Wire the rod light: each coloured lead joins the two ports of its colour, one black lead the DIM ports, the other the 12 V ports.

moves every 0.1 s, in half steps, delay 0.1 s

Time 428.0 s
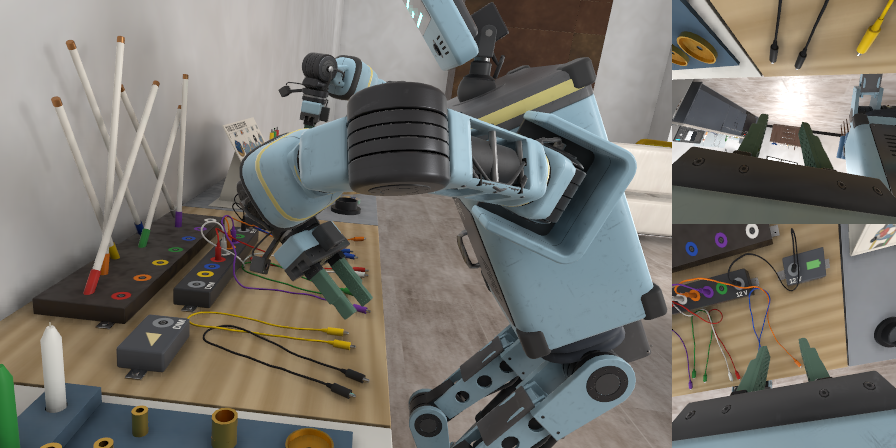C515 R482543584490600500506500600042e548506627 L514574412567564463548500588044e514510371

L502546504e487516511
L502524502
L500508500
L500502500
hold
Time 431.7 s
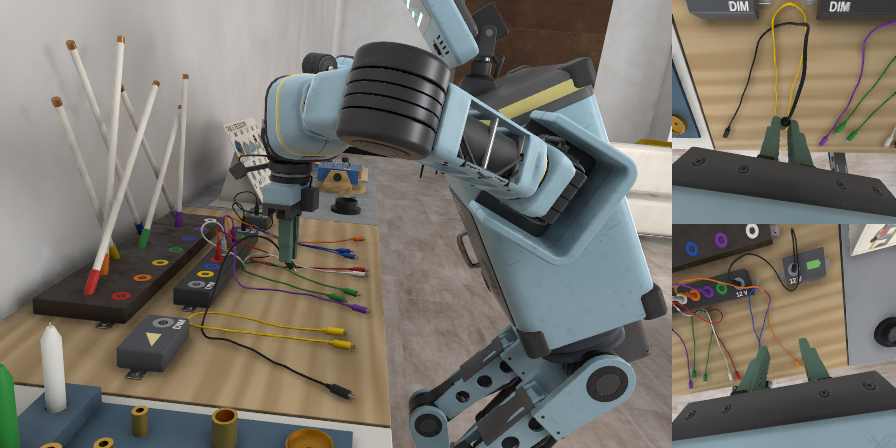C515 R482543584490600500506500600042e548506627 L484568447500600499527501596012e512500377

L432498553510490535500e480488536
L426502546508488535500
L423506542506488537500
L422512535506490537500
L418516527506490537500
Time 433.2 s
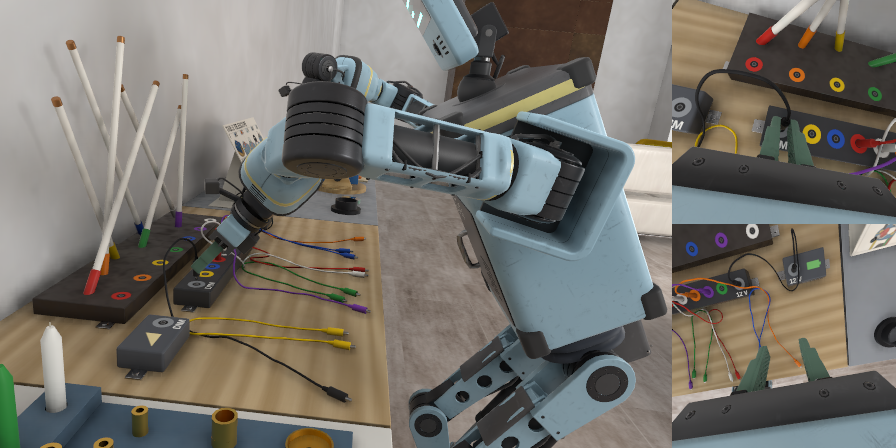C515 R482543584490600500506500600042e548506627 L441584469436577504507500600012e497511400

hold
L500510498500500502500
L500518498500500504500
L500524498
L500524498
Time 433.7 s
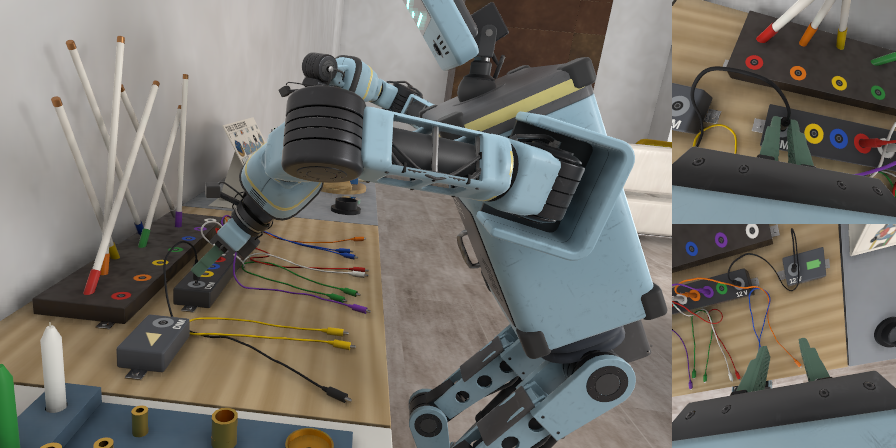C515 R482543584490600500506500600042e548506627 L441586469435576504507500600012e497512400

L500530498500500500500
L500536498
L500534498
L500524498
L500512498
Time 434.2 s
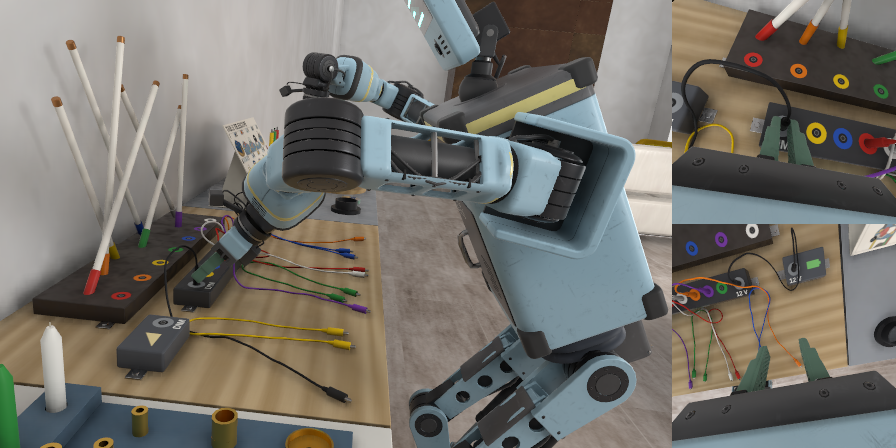C515 R483543584490599500506500600042e548506627 L441589469432573505507500600012e496515400

L500502498
L500498498
hold
hold
L500498498500500500511
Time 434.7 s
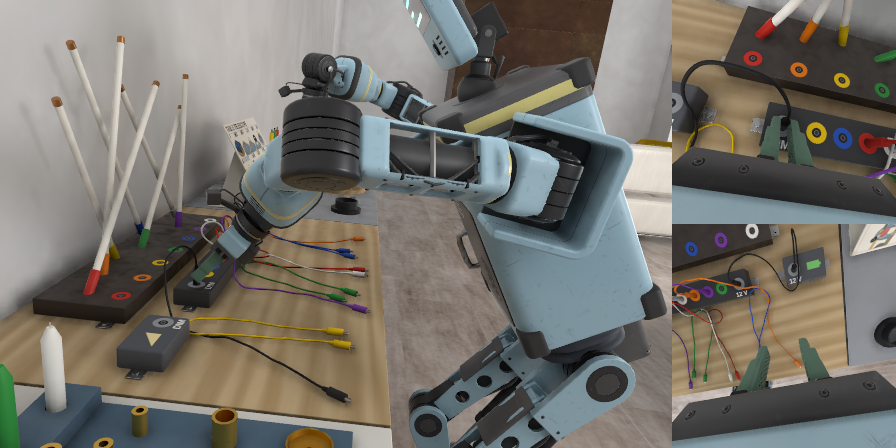C515 R482543584490600500506500600042e548506627 L441588469434575505507500600012e496515399

hold
hold
hold
L506488501e502482500
L518468500
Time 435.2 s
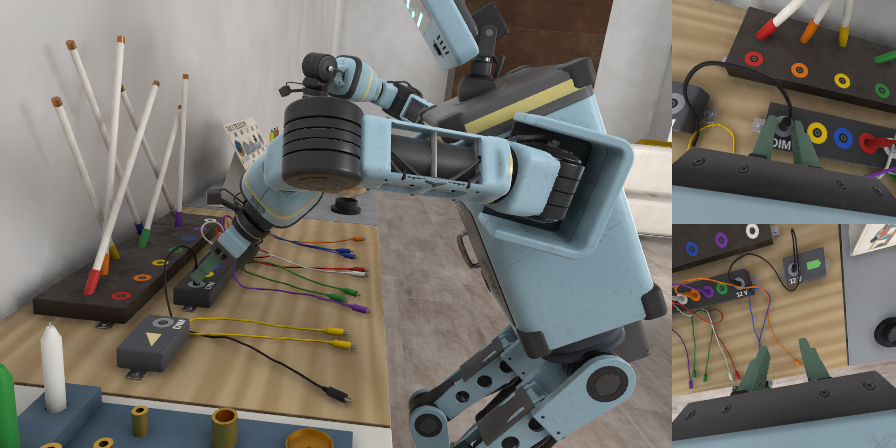C515 R482543584490600500506500600042e548506627 L441588469434575505507500600023e497515399

L526450499499500494500
L528444497500502484500
L527444495499502476503
L527444493498502468500
L529444491496504463503e517454492
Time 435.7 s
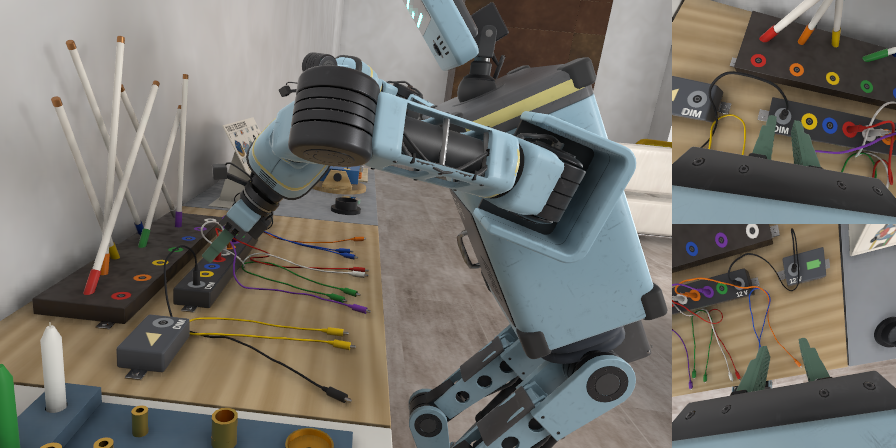C515 R482543584490600500506500600042e548506627 L448576468442582505508500600025e500505396

L536446488496504461500
L544454485496504461500
L551470478496504461500
L555484472496504461503
L558496468496504461500
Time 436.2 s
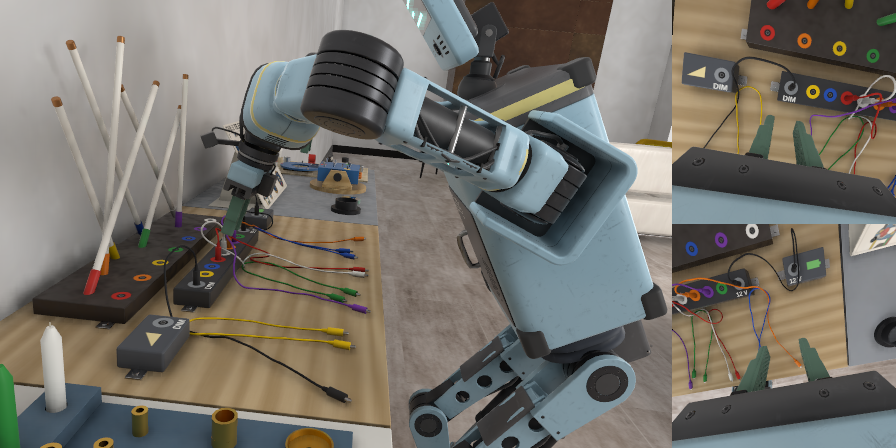C515 R482543584490600500506500600042e548506627 L458563464474596503512500599028e504497393

L558506466494504463500
L558510466494504463500e503506490
L558514466494502461503
L556514466494502461500
L556514466494504463500
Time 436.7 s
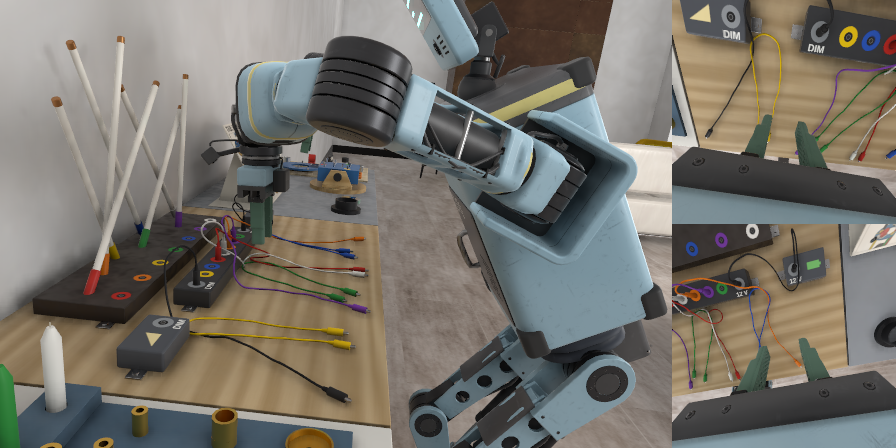C515 R482543584490600500506500600042e548506627 L474564455509600499515500599034e505499388

L556514466494504463500
L558514468492504463503
L556514468492504463500e499518494
L556516466492504463500e498516496
L556516466492504463500
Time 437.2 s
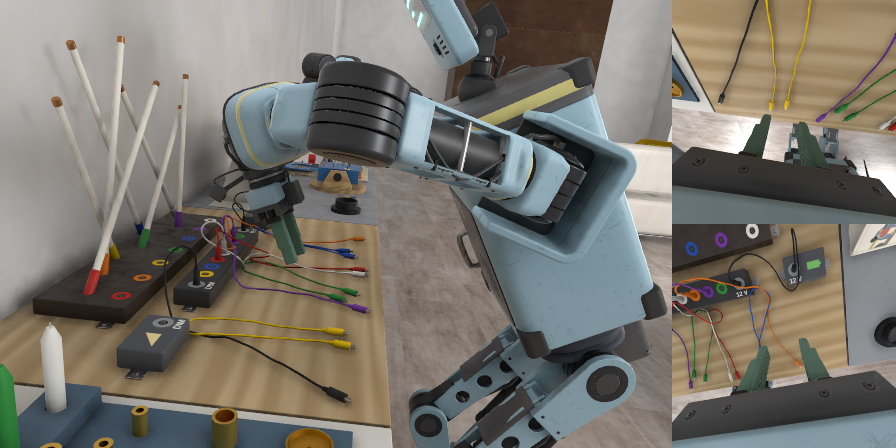C515 R482543584490600500506500600042e548506627 L490568446543590492519500598037e505505385

L554522468492504463503
L551528472492504463500
L547536475492504463500
L539544478492504465500
L530546481493502471500
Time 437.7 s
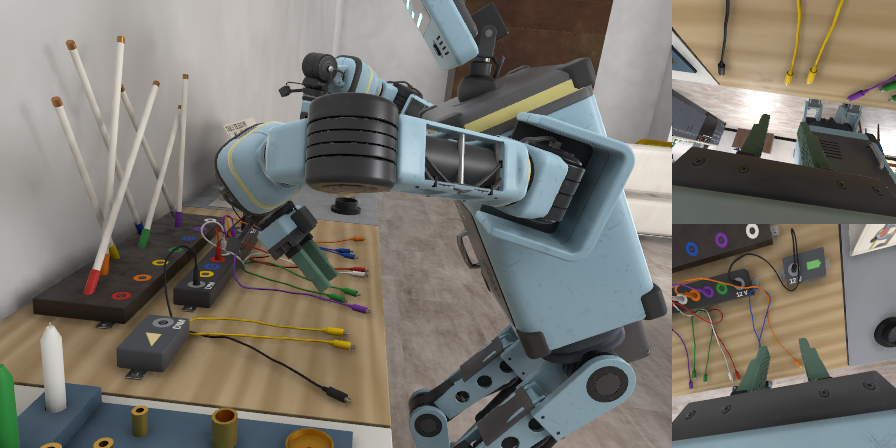C515 R482543584490600500506500600042e548506627 L504575437570569484523500597040e504513384

L521542488496502483500e493528507
L515532494499502494503e495516506
L506516497e498504504
Le500502500
L498500500
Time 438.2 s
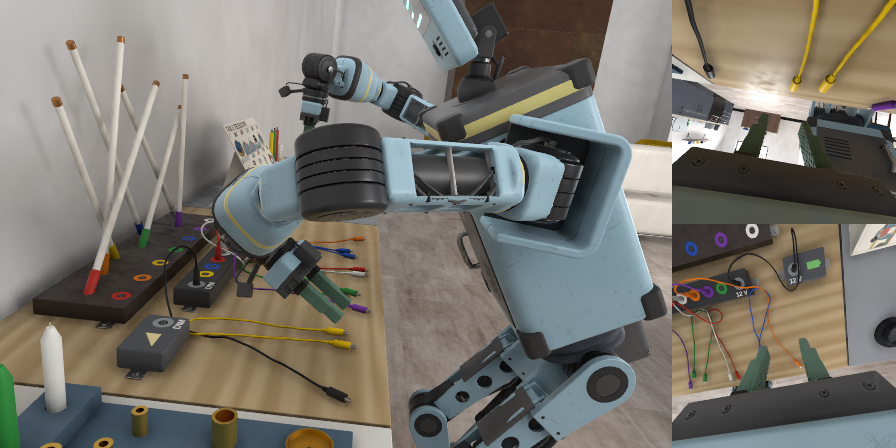C515 R482543584490600500506500600042e548506627 L510584434580557480524500597043e502520386

L500502500
hold
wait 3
L502522504500498500482
L503544506500496500500
L503554506500496498500
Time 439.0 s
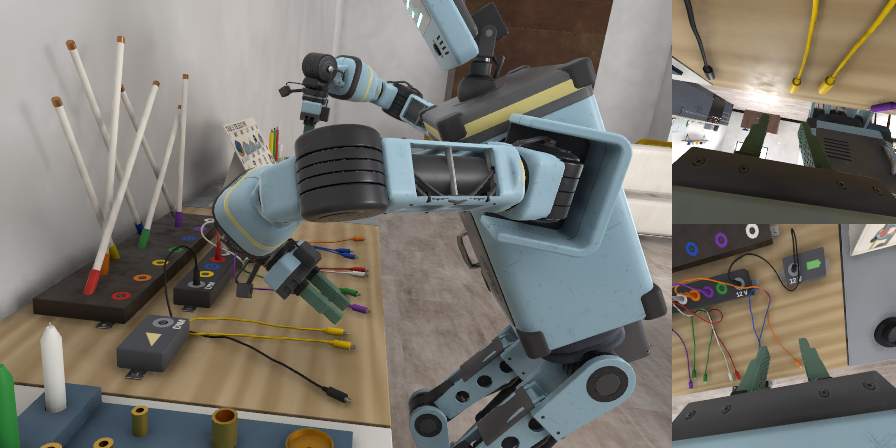C515 R482543584490600500506500600042e548506627 L510586435579558481524500597034e502521386

L504552504
L502548504500498500500e492520515
L500536502e495514511
L500520500
hold
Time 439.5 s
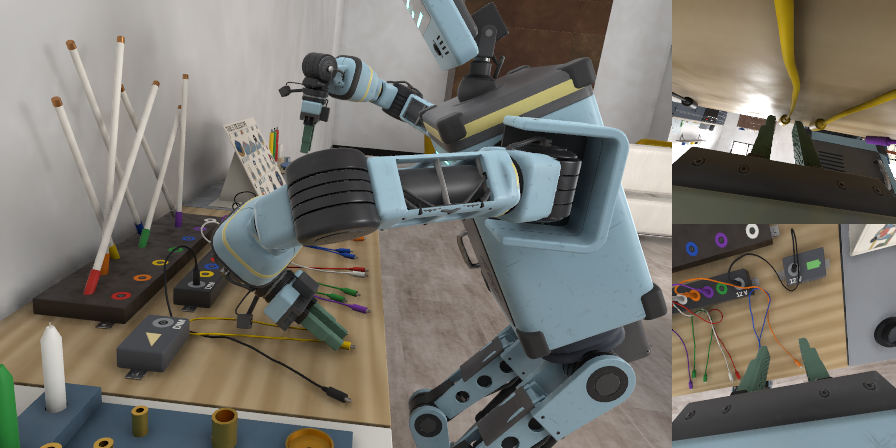C515 R482543584490600500506500600042e548506627 L510599436580557483521500598025e500528389

L502506500500500502475
hold
hold
L500506496
hold
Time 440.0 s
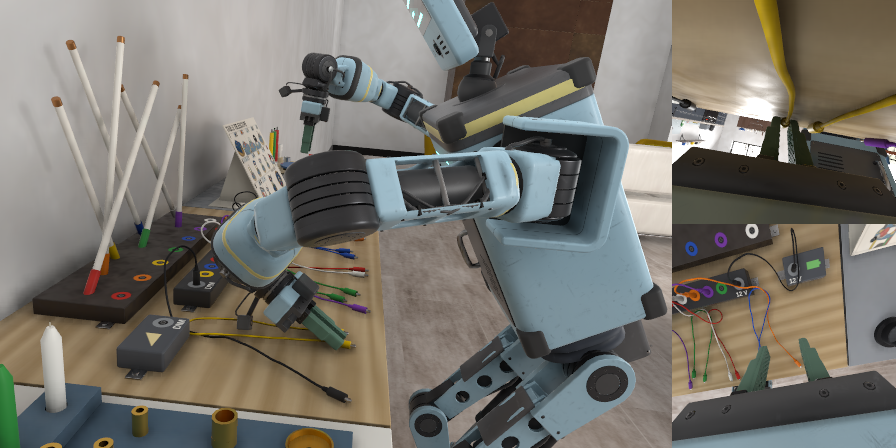C515 R482543584490600500506500600042e548506627 L510599436580557483521500598012e500529389

hold
L498484498499500506500
L494462501501498512500
L491442505506498521500
L489432509507498527500
L484428514507496531500e521436474
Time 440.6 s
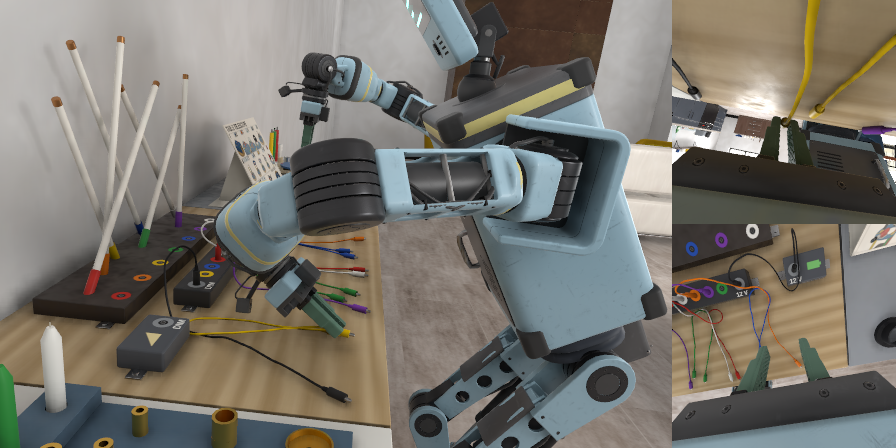C515 R482543584490600500506500600042e548506627 L509592437575564484521500598012e502523385

L478432520506496533500
L471438527506496533500
L464446536504498533500
L457458545504498533500
L452468553506496535500
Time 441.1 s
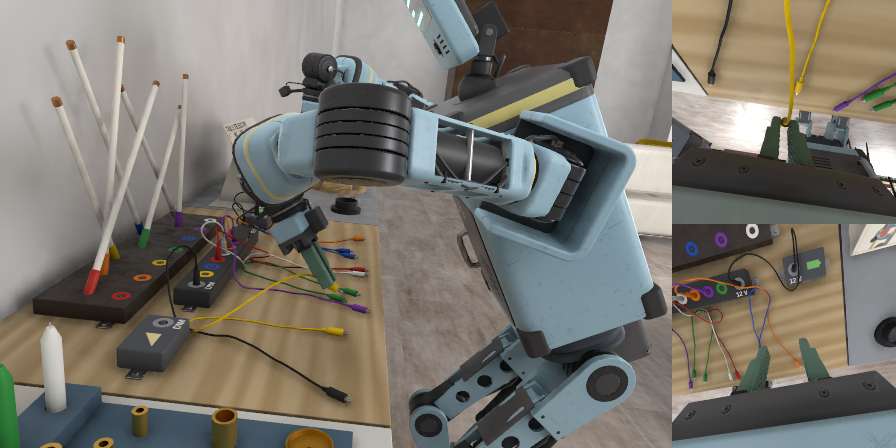C515 R482543584490600500506500600042e548506627 L502574443552585490518500598012e507508381

L447478556506496535500
L445486558506496535500e488474533
L445490558506496537500e490470535
L445492558506498537500
L443492556506498537500
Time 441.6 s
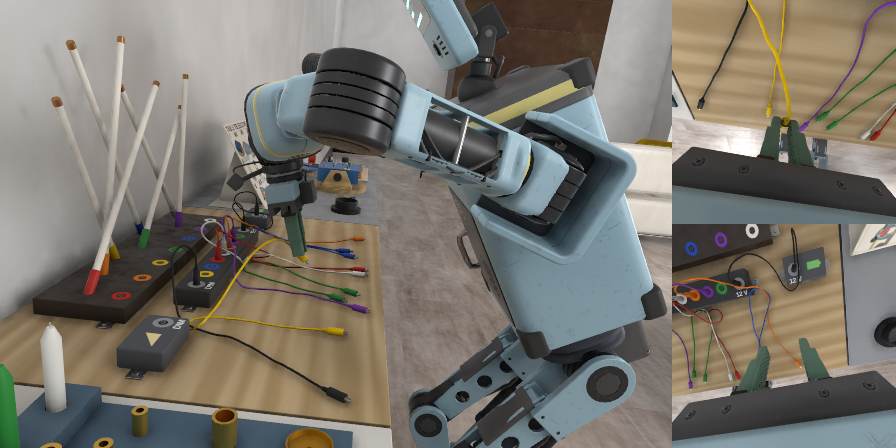C515 R482543584490600500506500600042e548506627 L488568458522598497514500599012e504500390

L440494554506496535500
L436496549504496537500
L435500545504498537500e490486537
L431506539504498537500e490492533
L426510532504496537500e490496531
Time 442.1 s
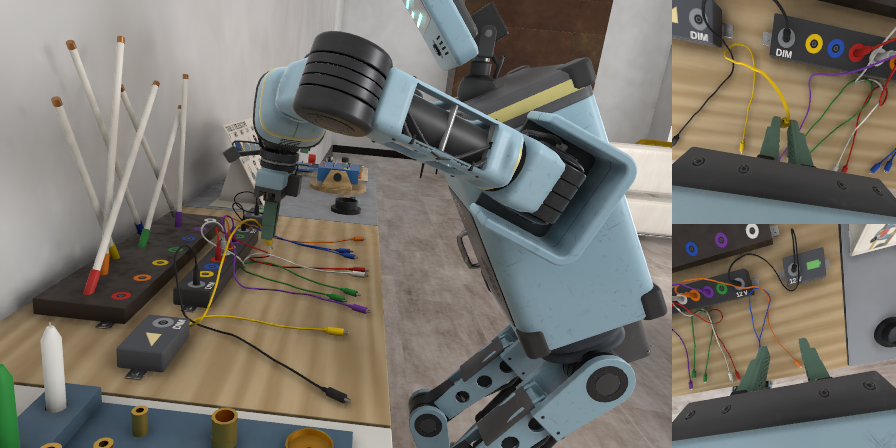C515 R482543584490600500506500600042e548506627 L472567473488599501512500599012e501496400

L427514526504496537500e491502527
L425514522504496537500e489510525
L430522518502498534500e487516527
L436528515502498532500e487518525
L449542510503498527500e487524523
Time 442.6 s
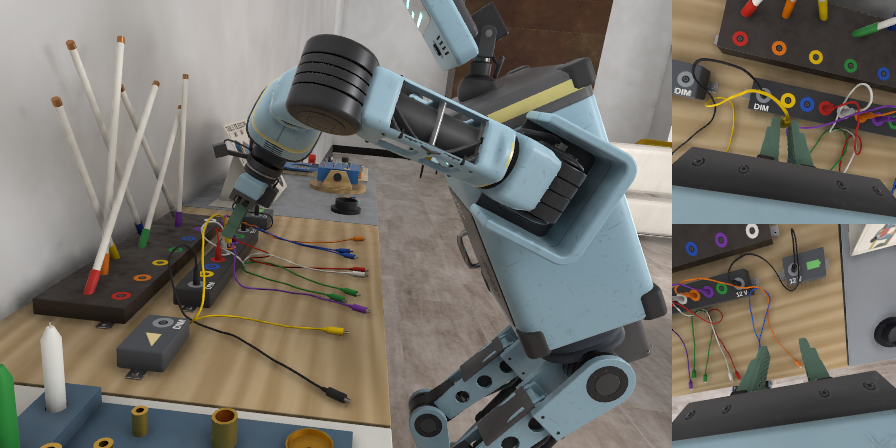C515 R482542584490599500506500600042e548506627 L451571480456590504508500600012e498498408

L461552506502498518500
L479552504501498510500
L492542501500500504500
L498528500
L500512500
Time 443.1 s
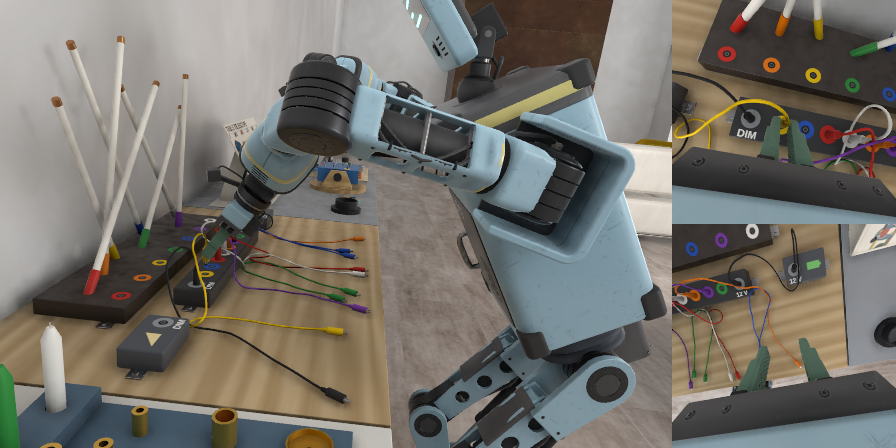C515 R482543584490600500506500600042e548506627 L443583482443582504507500600012e494506413

hold
hold
hold
hold
L500510500500500502500
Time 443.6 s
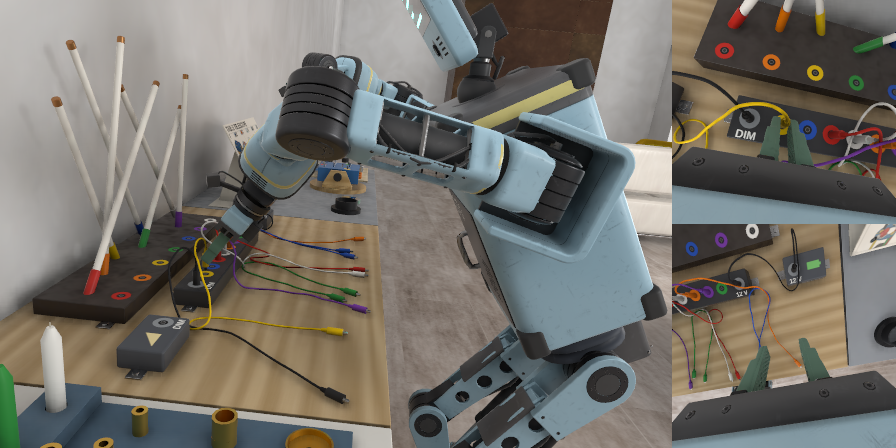C515 R482543584490600500506500600042e548506627 L443584482443582504507500600012e494507413

L500520500
L502526500
L500524500
L500528498500500500500
L500534498e498512504
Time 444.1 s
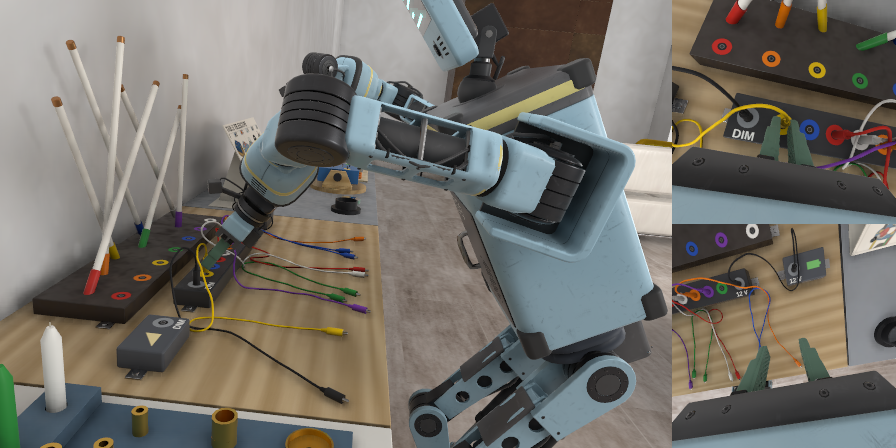C515 R482542584490599500506500600042e548506627 L443587482442581504507500600012e493509414

L500534498
L500524498
L500512498
L500500498
L500498498
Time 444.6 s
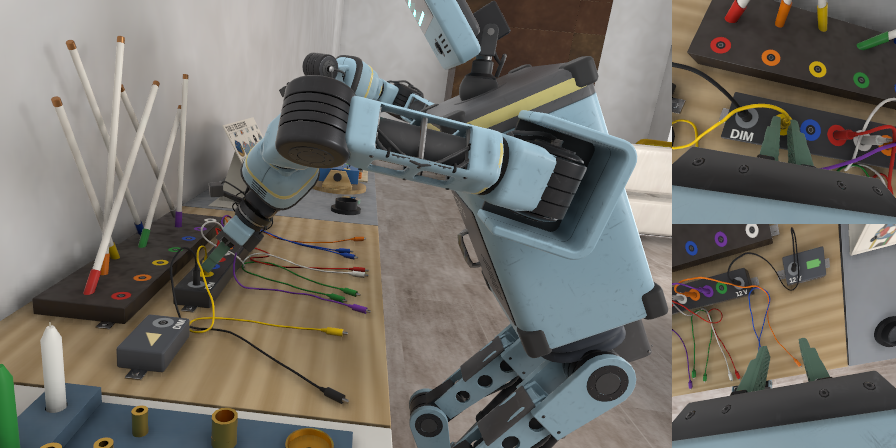C515 R483543584490600500506500600042e548506627 L442589482441580504507500600012e493509414

hold
hold
hold
L502498498500500500511
hold
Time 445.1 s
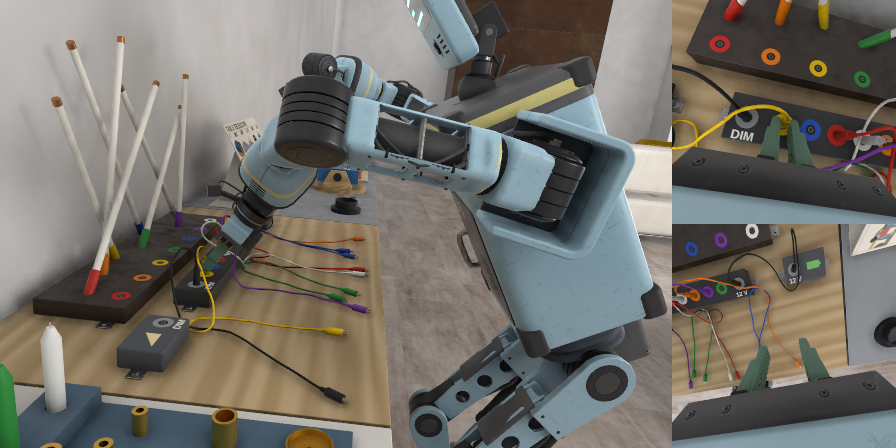C515 R482543584490600500506500600042e549506627 L442589482442581504507500600012e493509414

hold
hold
L502496500
L510478501
L518454498500500498500
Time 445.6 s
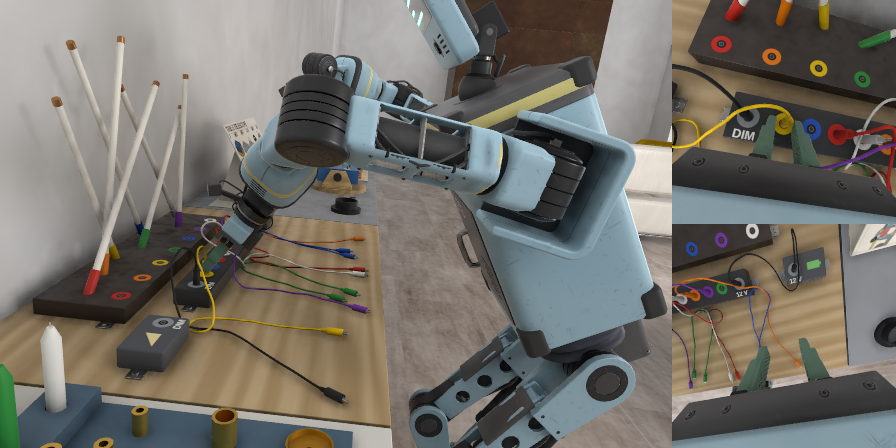C515 R482543584490600500506500600042e548506627 L443588482442581504507500600023e494509413

L525434495499502490500e516450480
L531426491498506480503
L536420482497510472500
L537420472496512465505
L546440453494512463500
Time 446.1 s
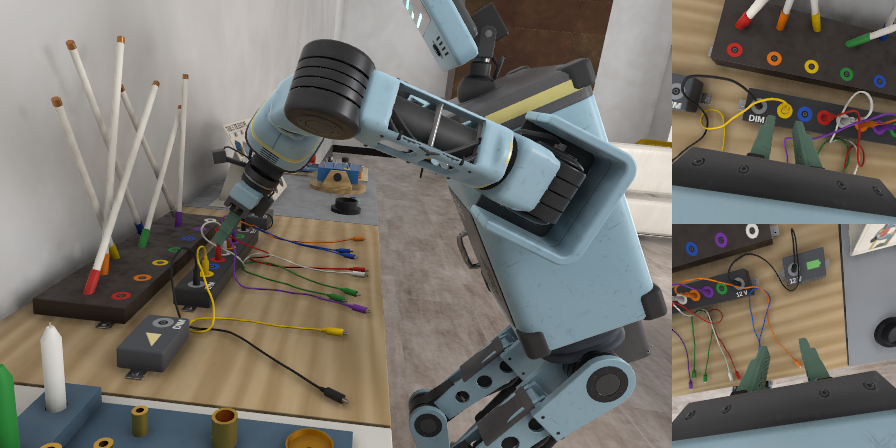C515 R482543584490599500506500600042e548506627 L450571480453588505511500599026e498498407

L554462436494514463500
L557484426494514463500e525498440
L555502420492512463504e522506446
L556512418490512463500e520514450
L556516418490512463500e519516454
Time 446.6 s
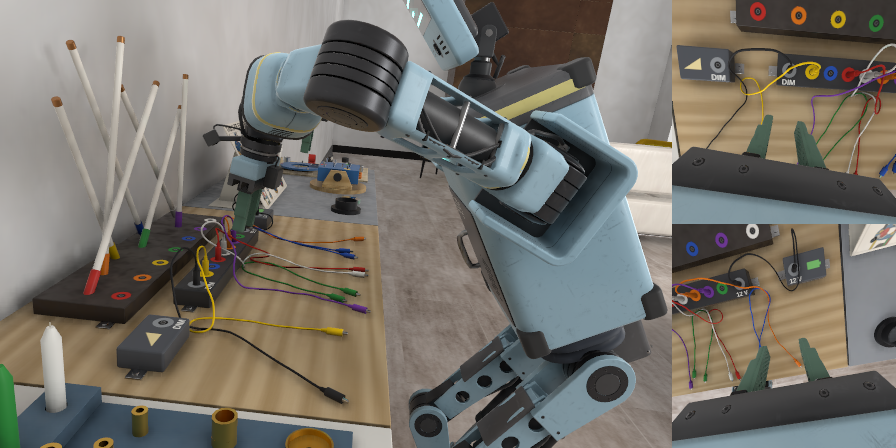C515 R482542584490599500506500600042e548506627 L464562463486599504524500597032e505495392

L556516418488512462500
L554516417488512464503
L554516417488512464500
L554514417486512464500
L556514418484514466500e517510474
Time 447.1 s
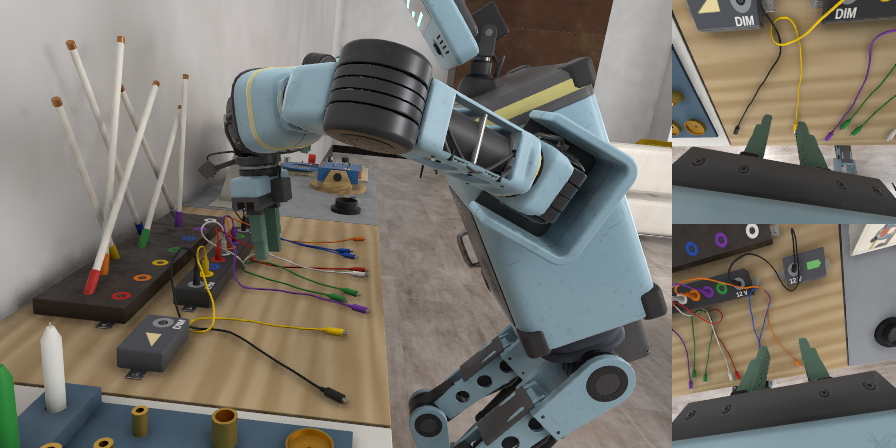C515 R482543584490600500506500600042e548506627 L479566440519598494535499594035e510500380

L555514420484514466504e517508476
L553514419484512466500e517514474
L554514417484512466500e515516477
L553520419483512468500
L551526423481512468503
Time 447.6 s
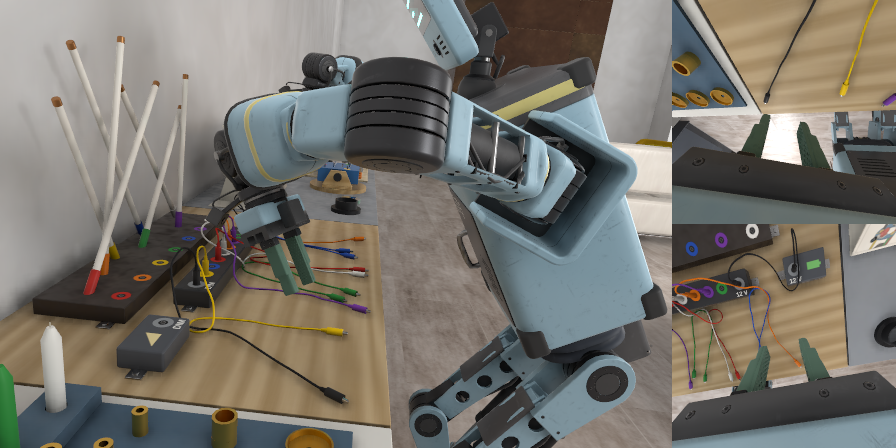C515 R482543584490600500506500600042e548506627 L494570418547585476546500589039e515504373

L546540431481512470500
L540552444483512472500
L529554461488510481500
L515544477493506491500
L507526491496502498500
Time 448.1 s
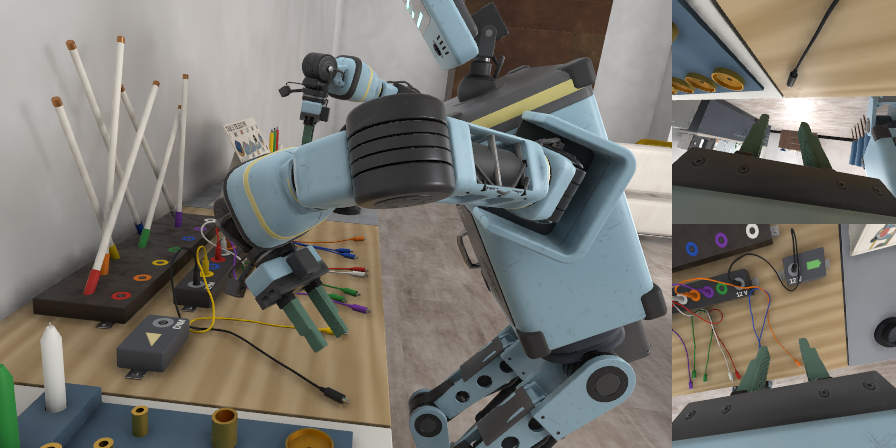C515 R482543584490600500506500600042e548506627 L505581401563566459555499583042e515512370

L502512498
hold
L500500500
hold
hold
L502522502500500500483e491504509
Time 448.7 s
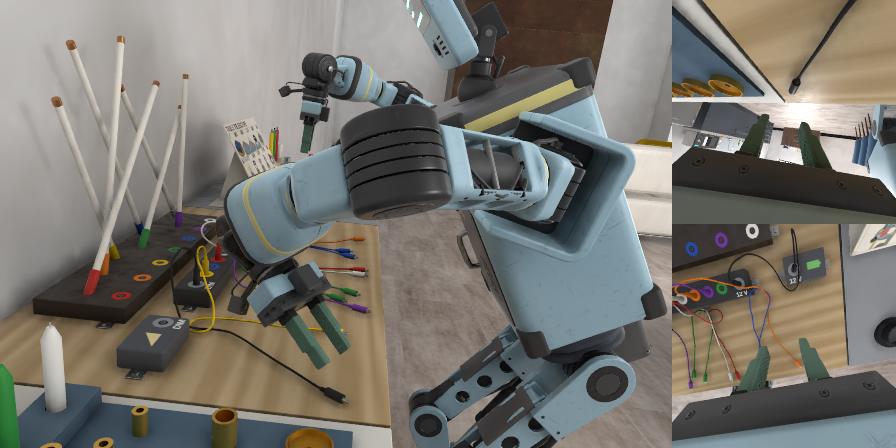C515 R482543584490600500506500600042e548506627 L506585400563565457556500583042e515514370

L504544504
L503552506
L502552504
L502546502
L502536500500500500500
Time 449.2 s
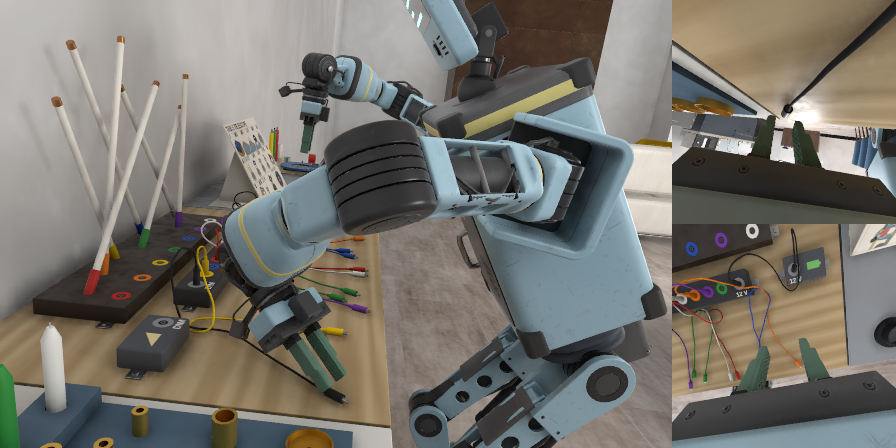C515 R482543584490600500506500600042e548506627 L507596401563564457556500583025e512518373

L500520500
hold
L500504500502500500475
hold
hold
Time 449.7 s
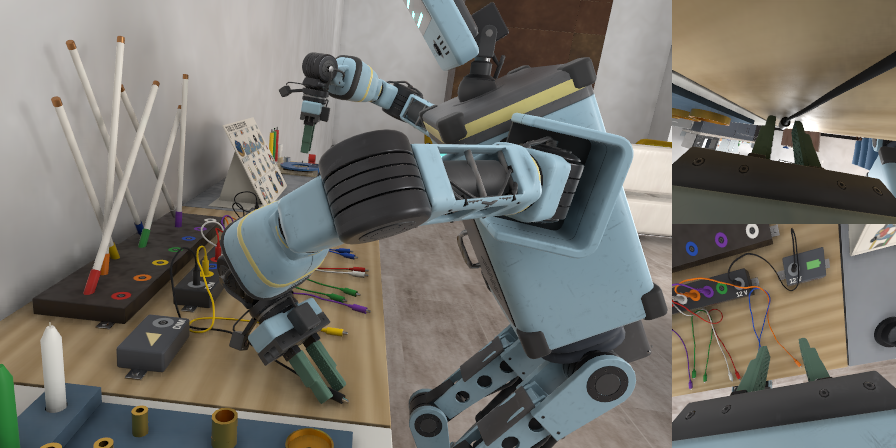C515 R482543584490600500506500600042e548506627 L507599401564564457556500583017e511521374

hold
hold
hold
L498480502503498506500
L494452503507496511500e520466480
L489424505512492517500e536454466
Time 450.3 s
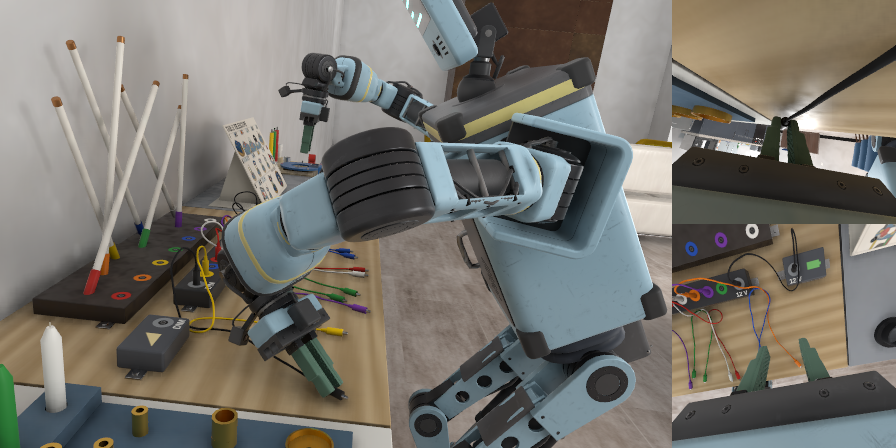C515 R482543584490600500506500600042e548506627 L506596401562566458555500583011e511520373

L489410507514490522500e553452456
L485406506515490526500e557458456
L477408507515490526500e552466464
L462410516515488528500e539466478
L449416522515488528500e523466493
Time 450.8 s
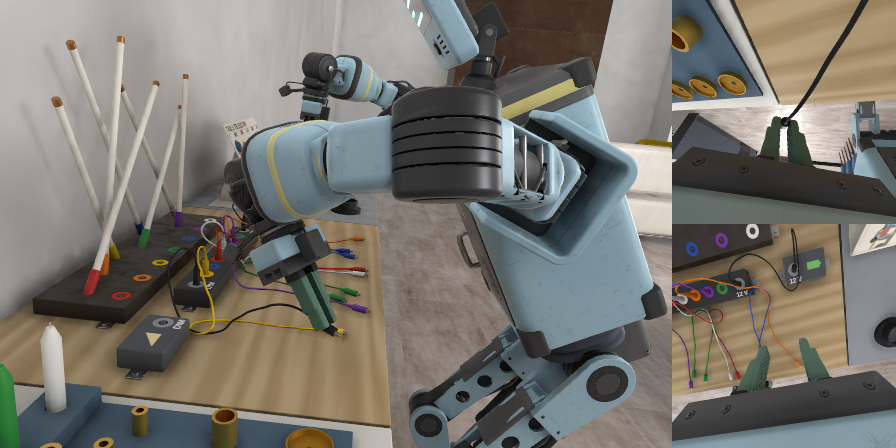C515 R482543584490600500506500600042e548506627 L501572403548584474548500588011e525508362

L430424528515488530500
L418436533515488532500
L411448536514488534500
L407452538514488536500
L405456538512488536500e481476524
